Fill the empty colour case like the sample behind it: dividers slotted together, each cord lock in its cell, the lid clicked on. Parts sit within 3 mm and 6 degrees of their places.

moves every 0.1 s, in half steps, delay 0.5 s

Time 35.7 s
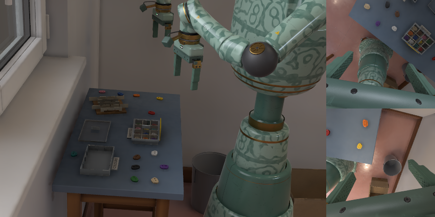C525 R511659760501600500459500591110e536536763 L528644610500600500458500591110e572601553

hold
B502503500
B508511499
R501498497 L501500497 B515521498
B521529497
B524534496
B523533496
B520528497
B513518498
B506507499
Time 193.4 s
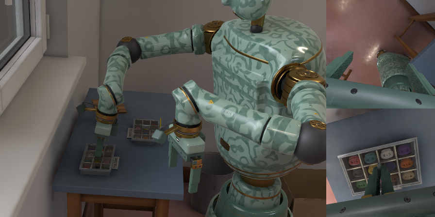C525 R464709600484599500500500600005e481641671 L526670514500600500460500592110e590622482

R501524502
R501526502
R501530502
R497502499
R500502500
R500502500
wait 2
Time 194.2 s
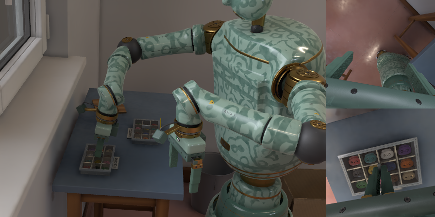C525 R464709600484599500500500600005e481642671 L526671514500600500460500592110e590622482

L500500500
R504500502
hold
R504496502
hold
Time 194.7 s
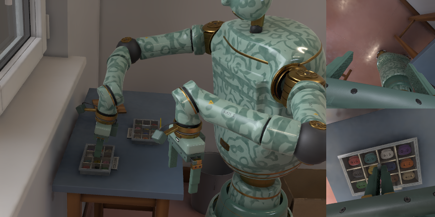C525 R463709600484599500500500600005e481641671 L526671514500600500460500592110e590622482

R501492502
R500494500
hold
hold
hold
R501500502
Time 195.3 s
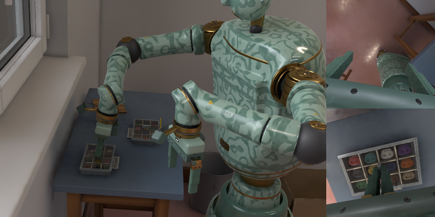C525 R464709600484599500500500600005e481641671 L525671514500600500460500592110e590622482

R500502500
R500502500
R502500499500500500535
hold
hold
R501500502
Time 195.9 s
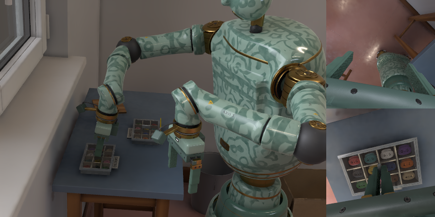C525 R464709600484599500500500600005e481641671 L525671514500600500460500592110e590622482

R501498502500500500520
R501486502
R501468502
R502442506501500497500
R505416516500500493500
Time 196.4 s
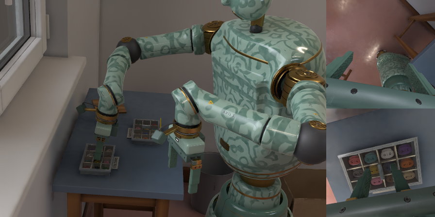C525 R464709600484599500500500600040e481641671 L525671514500600500460500592110e590622482

R511400538500500488500
R516396561499500484500
R517414573501500483500
R518436574502500484500
R514462558502500489500
